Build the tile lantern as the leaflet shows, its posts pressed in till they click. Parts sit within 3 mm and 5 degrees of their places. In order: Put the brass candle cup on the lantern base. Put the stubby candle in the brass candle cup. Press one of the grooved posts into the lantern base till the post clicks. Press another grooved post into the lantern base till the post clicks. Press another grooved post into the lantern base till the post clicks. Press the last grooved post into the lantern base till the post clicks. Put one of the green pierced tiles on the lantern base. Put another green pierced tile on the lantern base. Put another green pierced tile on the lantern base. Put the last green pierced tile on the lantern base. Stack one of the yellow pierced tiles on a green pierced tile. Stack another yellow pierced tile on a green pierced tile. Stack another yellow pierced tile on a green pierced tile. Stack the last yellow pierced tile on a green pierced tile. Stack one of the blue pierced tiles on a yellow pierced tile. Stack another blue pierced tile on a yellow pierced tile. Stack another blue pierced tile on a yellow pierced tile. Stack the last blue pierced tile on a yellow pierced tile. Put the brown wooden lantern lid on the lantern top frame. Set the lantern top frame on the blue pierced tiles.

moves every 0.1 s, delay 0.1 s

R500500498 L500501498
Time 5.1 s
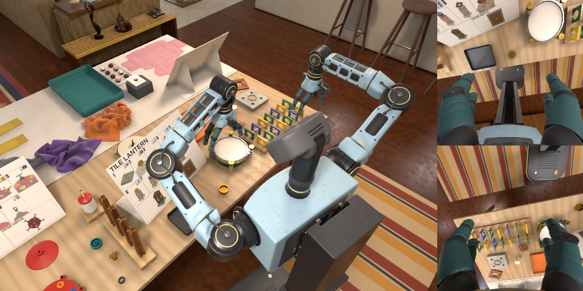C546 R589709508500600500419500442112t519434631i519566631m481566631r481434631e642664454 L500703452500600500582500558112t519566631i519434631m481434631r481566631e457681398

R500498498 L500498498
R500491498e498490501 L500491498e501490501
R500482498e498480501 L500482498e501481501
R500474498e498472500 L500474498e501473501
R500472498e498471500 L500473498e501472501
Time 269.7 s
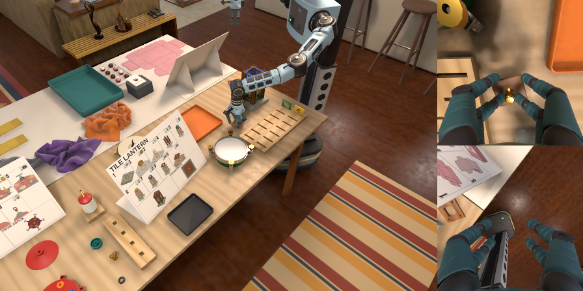C546 R520723737500600500503500600065t519458632i519539632m481539632r481461631e564682799 L517780560500600500430500571033t519525631i519475631m481486629r481514629e589705576

R505486472500498500500t500482499i500522499m500521499 L501435517501503500500
R504487475500498500500t500492499 L501435534501507500500
R503490483 L502439549501511499500
R503494489500499500500 L501442558500512499500
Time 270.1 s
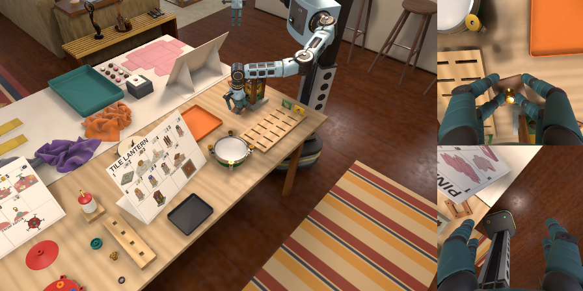C546 R521718728500600500501500600112t519434631i519566631m481565631r481434631e557682794 L517759566499600500433500574033t519525631i519475631m481486629r481514629e594698570

R502497495 L501444561500513499500e491481503
L501445562501513499500e485479507
R501499500 L501446562501513499500e482481511
L501449564501513499500e479483515
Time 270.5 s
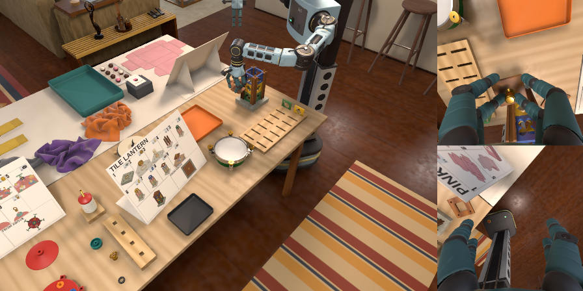C546 R521717726500600500500500600112t519434631i519566631m481565631r481434631e554681792 L517740587499600499445500584033t519525631i519475631m481486629r481514629e592691570

L501455568501513499500
L501464573501513499500
L501474578501513499500
L501483579500513500500
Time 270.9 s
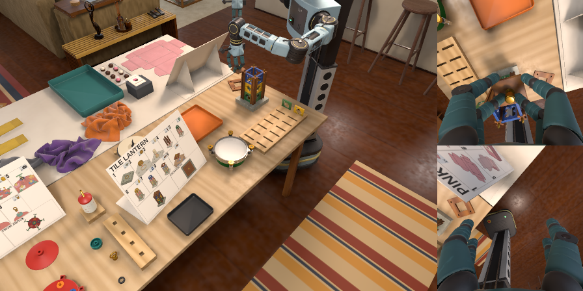C546 R521717726500600500500500600112t519434631i519566631m481565631r481434631e554681792 L516725610500600500459500591033t519525631i519475631m481486629r481514629e585686575

L501488576500513500500
L501491571501512500500e474491537
L502493560501510500500e479486533
L502494548501507500500e484487528
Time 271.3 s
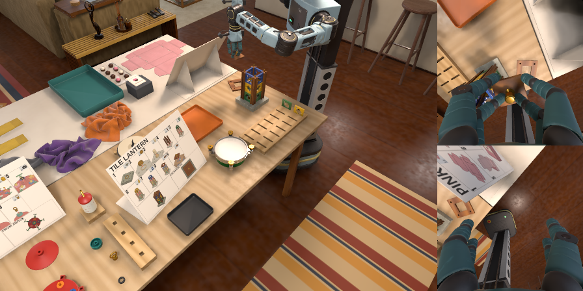C546 R521717726500600500500500600112t519434631i519566631m481565631r481434631e554681792 L515721637500600499473501596033t519525631i519475631m481486629r481514629e574683587

L502495533501505500500
L501497521501503500500
L501498510
L501499503
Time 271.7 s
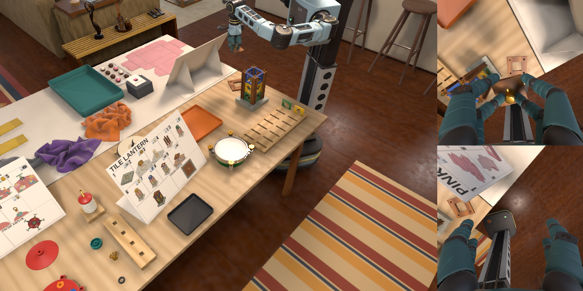C546 R521717726500600500500500600112t519434631i519566631m481565631r481434631e554681792 L515720648500600500479500598033t519525631i519475631m481486629r481514629e570679596

hold
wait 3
R501499499
R501498498 L502499498
hold
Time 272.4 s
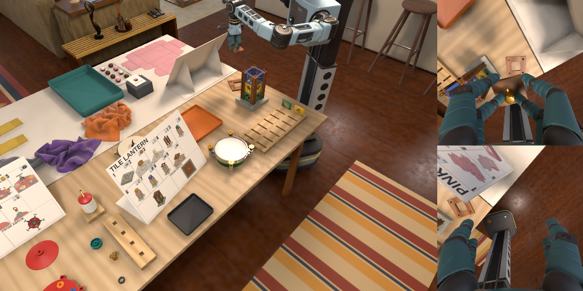C546 R521717726500600500500500600112t519434631i519566631m481565631r481434631e554681792 L515720649500600500479500598033t519525631i519475631m481486629r481514629e569679596

R502498498
hold
hold
hold
B499501504
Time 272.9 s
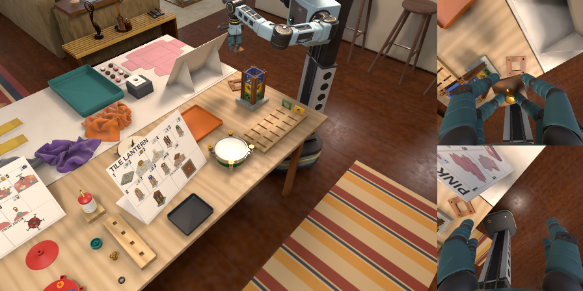C546 R521717726500600500500500600112t519434631i519566631m481565631r481434631e554681792 L515720649500600500479500598033t519525631i519475631m481486629r481514629e569679596

B495502516
B490504534
B486506551
B483508561
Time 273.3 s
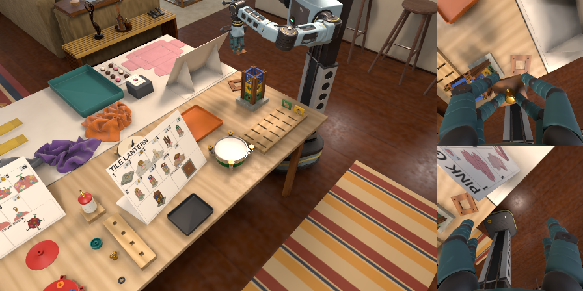C546 R522717718500600500494500600112t519434631i519566631m481566631r481434631e551681788 L520720641500600500472500596033t519525631i519475631m481486629r481514629e576679593

B481509564
B483508559
B486506548
B491504531
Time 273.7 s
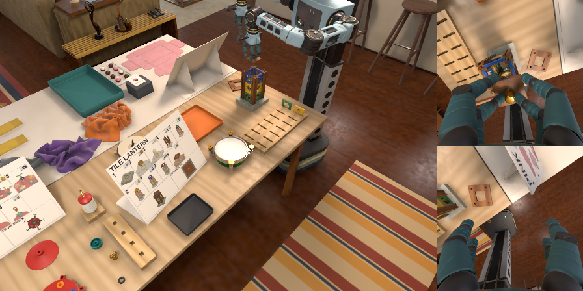C546 R527716697500600500476499597112t519434631i519566631m481566631r481434631e543681771 L540719620500600500456500590033t519525631i519475631m481486629r481514629e601679583

hold
hold
hold
hold
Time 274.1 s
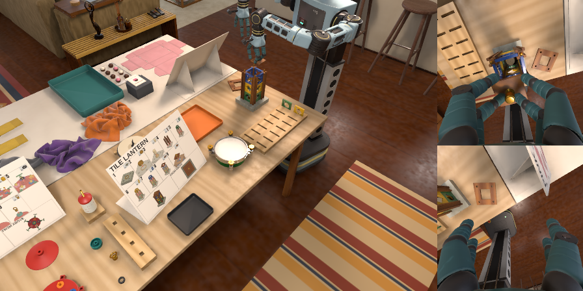C546 R528717693500600500473500596112t519434631i519566631m481566631r481434631e541681766 L543720617500600500453500588033t519525631i519475631m481486629r481514629e609679582

hold
hold
hold
L501500500
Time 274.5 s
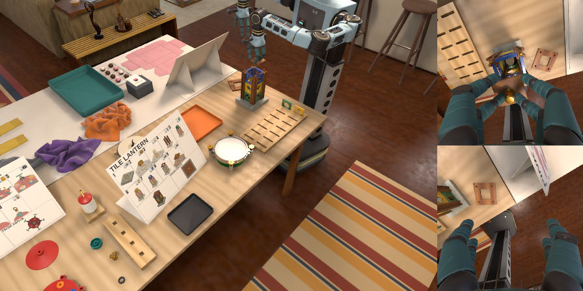C546 R528717693500600500473500596112t519434631i519566631m481566631r481434631e541681766 L543719617500600500453500588033t519525631i519475631m481486629r481514629e609679582

hold
hold
hold
R501500490 L505500491
R499504479 L508501481
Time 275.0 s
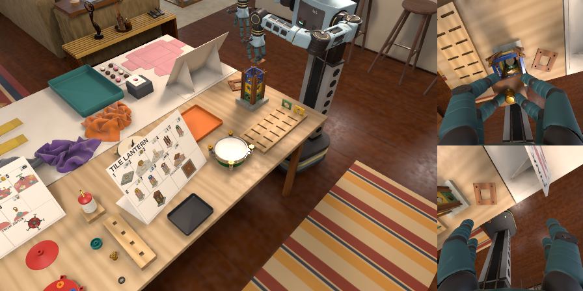C546 R528717693500600500473500596112t519434631i519566631m481566631r481434631e541681766 L543720618500600500453500588033t519525631i519475631m481486629r481514629e609679582

R497514464 L513502465
R496526453 L517503452
R496541449 L520504440
R497553451 L523504434
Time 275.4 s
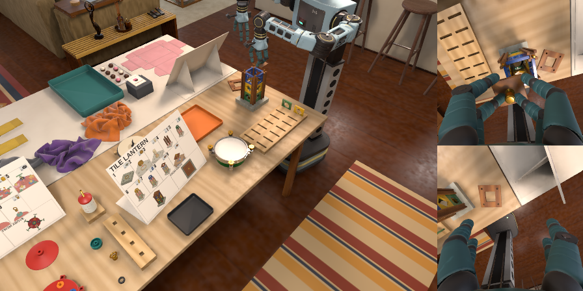C546 R526721683501600501473499596112t519434631i519566631m481566631r481434631e536682757 L546720608500600500453500588033t519525631i519475631m481486629r481514629e615680576

R498562457 L524504432
R498566463 L525504432
R498566471 L524504432
R499562477 L524504432
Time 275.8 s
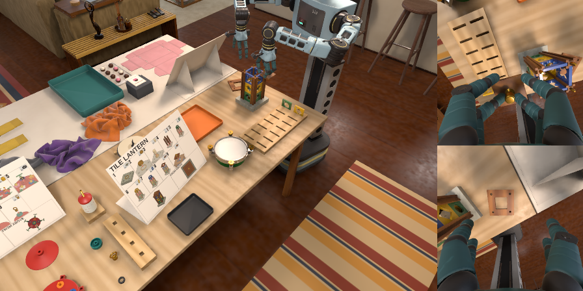C546 R525741667501600502473499596112t519434631i519566631m481566631r481434631e532689743 L554722585500600500453499588033t519525631i519475631m481486629r481514629e628682567

R499553483 L522504436
R500543487e501515486 L520504443
R500531493e501510491 L517503454
R500521497 L514502464
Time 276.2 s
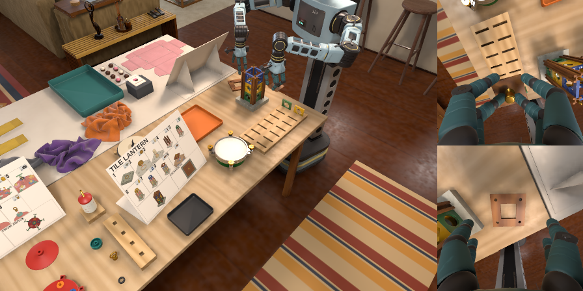C546 R525760660501600501473499596112t519434631i519566631m481566631r481434631e532697735 L562724562500600501453499588033t519525631i519475631m481486629r481514629e638683563

R500514500 L510501475
R500510501 L506500484
R501507502 L503499492
hold
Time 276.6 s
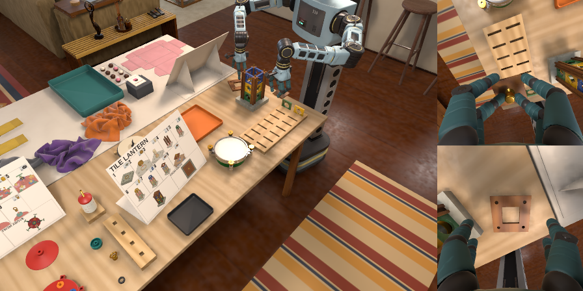C546 R524767659500600501473499596112t519434631i519566631m481566631r481434631e532699734 L566725551500600500453500588033t519525631i519475631m481486629r481514629e641683562

R501501501 L501499501
hold
hold
hold
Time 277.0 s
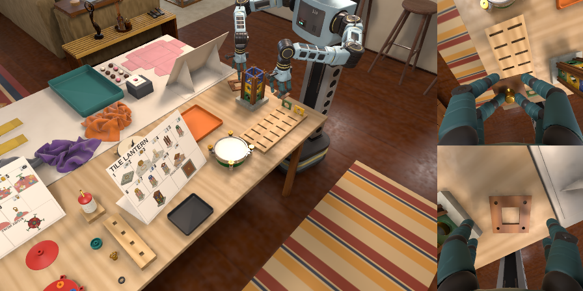C546 R525768659500600501473499596112t519434631i519566631m481566631r481434631e532699734 L566725550500600500453500588033t519525631i519475631m481486629r481514629e641683562

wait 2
R500499502 L500499502
L500499503
hold
R500500501
hold
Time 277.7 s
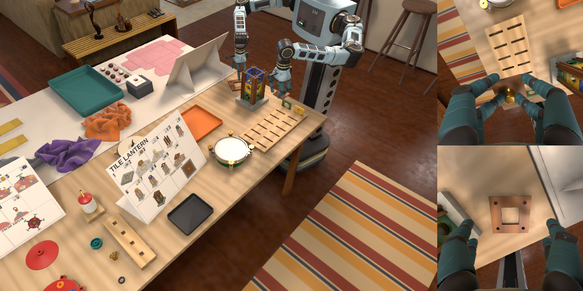C546 R524768659500600500473499596112t519434631i519566631m481566631r481434631e532699734 L566725551500600500453500588033t519525631i519475631m481486629r481514629e641683562

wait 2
R501507501
R501517501
R500530501
R500539502499500500500
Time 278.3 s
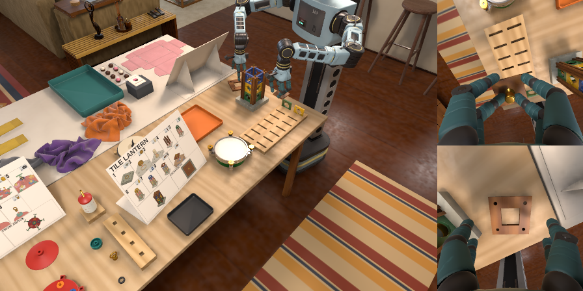C546 R524770659500600500473500596112t519434631i519566631m481566631r481434631e532700734 L566725551500600500453500588033t519525631i519475631m481486629r481514629e641683562

R500541502
R501537501
R501528501
R501520501
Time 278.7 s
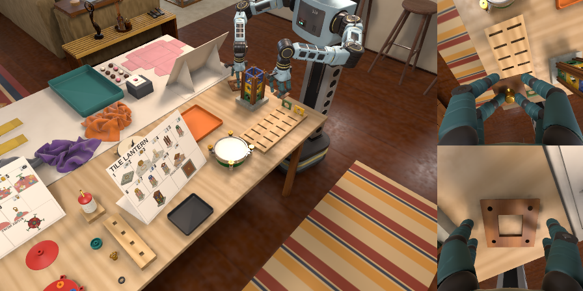C546 R524783659501600500473500596112t519434631i519566631m481566631r481434631e534706732 L566725551500600500453500588033t519525631i519475631m481486629r481514629e641683562

R501511501
hold
R501501501
hold
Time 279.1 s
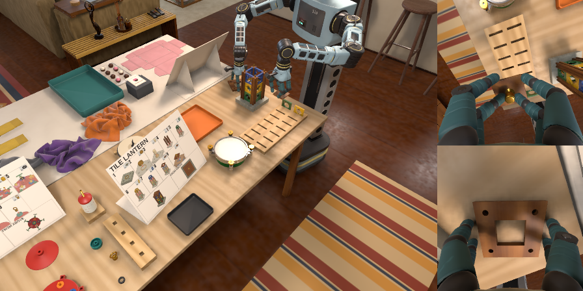C546 R524789659500600500473500596112t519434631i519566631m481566631r481434631e535708731 L566725551500600500453500588033t519525631i519475631m481486629r481514629e641683562

hold
Rt500505500i500495500m500495500r500505500
hold
Rt500505500
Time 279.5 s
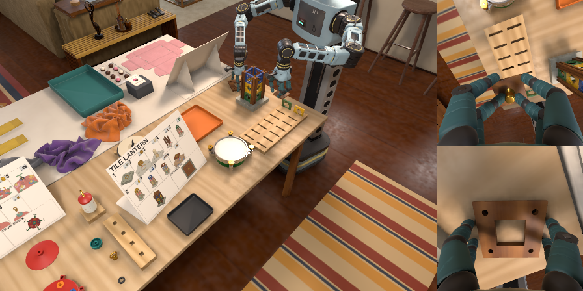C546 R524789660500600500473500596112t519436631i519564631m481564631r481436631e535708731 L566725551500600500453500588033t519525631i519475631m481486629r481514629e641683562

Rt500505500i500496500m500496500r500504500
Rt500503500i500496500m500501500r500504500
Rt500501500i500499500m500499500r500501500
Rt500505501i500491502m500490502r500508502
Rt500511503i500482504m500480504r500516504
Rt500516503i500476504m500475504r500523504
hold
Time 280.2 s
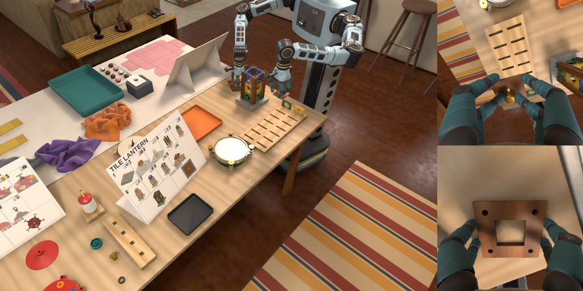C546 R524789660500600500473500596103t519441631i519560631m481560631r481440632e535708731 L566725551500600500453500588033t519525631i519475631m481486629r481514629e641683562

hold
R500490501
R500478501
R501460500500497500500
R502445499500494500500
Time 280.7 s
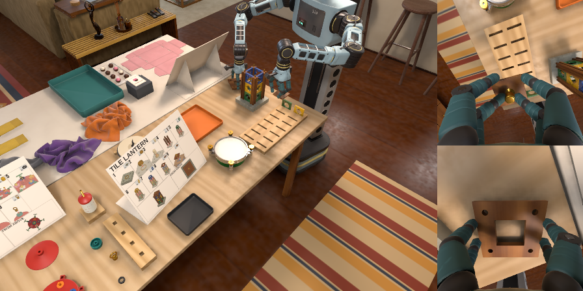C546 R524785659500600499473500596103t519441631i519560632m481560632r481441632e534707732 L566725551500600500453500588033t519525631i519475631m481486629r481514629e641683562

R502433498501490500500
R502426496501488500500
R503424494501487500500
R504423491500487499500
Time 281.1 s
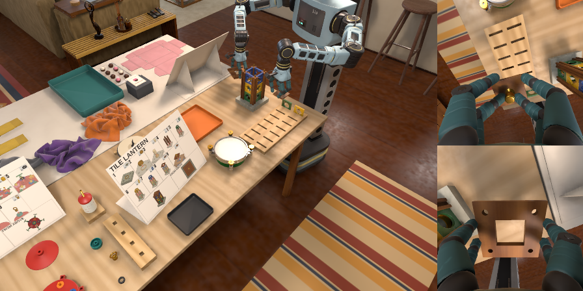C546 R524762658499600500462500592103t519441631i519560632m481560632r481441632e532699734 L566725551500600500453500588033t519525631i519475631m481486629r481514629e641683562

R506424486500486499500e495469486
R508427480501486499500e496470477
R513440464501485500500e497472459
R519457450501485500500e502480445 Le499500501
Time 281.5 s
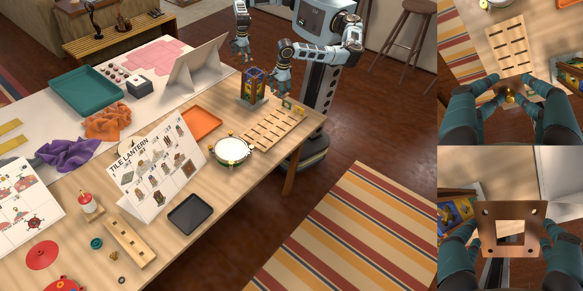C546 R526736653500600500447500585103t519441631i519560632m481560632r481441632e530688731 L566725551500600500453500588033t519525631i519475631m481486629r481514629e641682562

R522475441501486500500
R521486441500488500500
R519495449499490500500
R515498460499493500500
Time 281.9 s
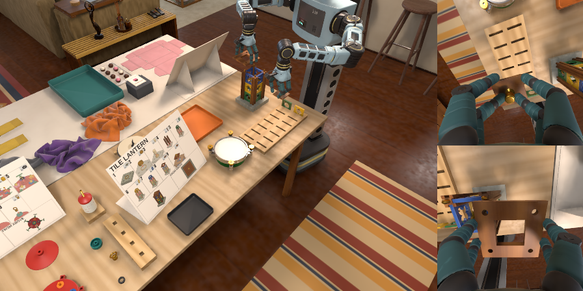C546 R533728633500600501434499575103t519441631i519560632m481560632r481441632e532683711 L566725550500600500453500588033t519525631i519475631m481486629r481514629e641682562

R510502475499495501500
R505506487
R502509496
R501509500499500500500
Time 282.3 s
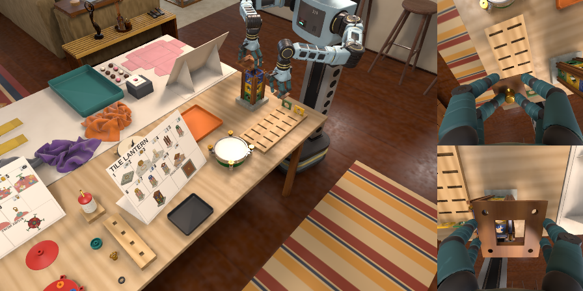C546 R536729624500600501430499571103t519441631i519560632m481560632r481441632e536682700 L566725551500600500453500588033t519525631i519475631m481486629r481514629e641682562

R501506502
R501504502
hold
hold
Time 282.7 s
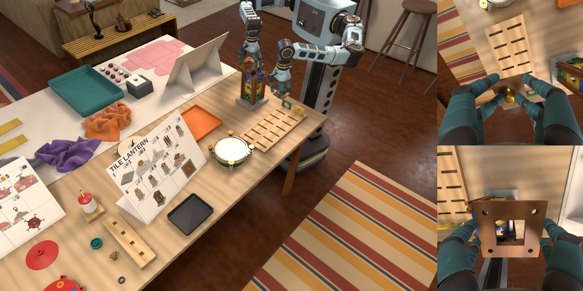C546 R537731624500600500430500571103t519441631i519560632m481560632r481441632e536683700 L566725551500600500453500588033t519525631i519475631m481486629r481514629e641682562

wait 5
R500500502
hold
hold
R505500497
R511500492
R515501487
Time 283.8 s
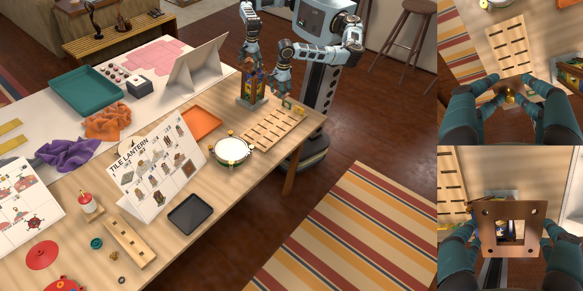C546 R537731624500600500430500571103t519441631i519560632m481560632r481441632e536684700 L566725551500600500453500588033t519525631i519475631m481486629r481514629e641682562

R516501486
R513501489499500500500
R509501493
R505503497
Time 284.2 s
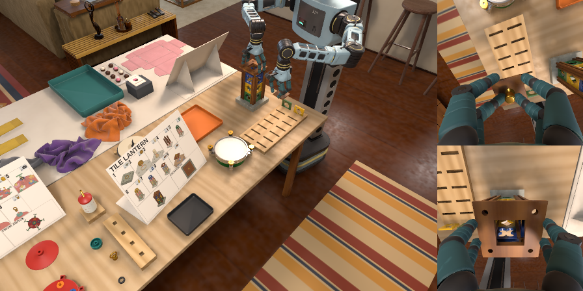C546 R542732619500600500430500571103t519441631i519560632m481560632r481441632e539684695 L566725550500600500453500588033t519525631i519475631m481486629r481514629e641682562

R502505500
R501508501
R501509502
R501509502
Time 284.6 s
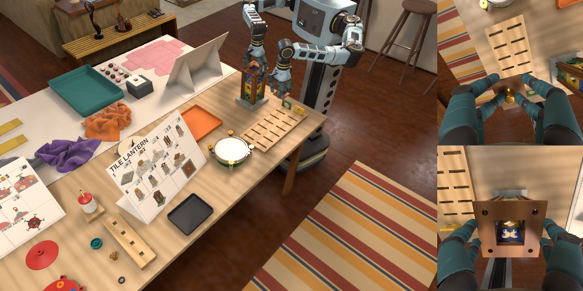C546 R543734618500600500430500571103t519441631i519560632m481560632r481441632e539684694 L566725551500600500453500588033t519525631i519475631m481486629r481514629e641682562

R501507502
R500504502
hold
hold
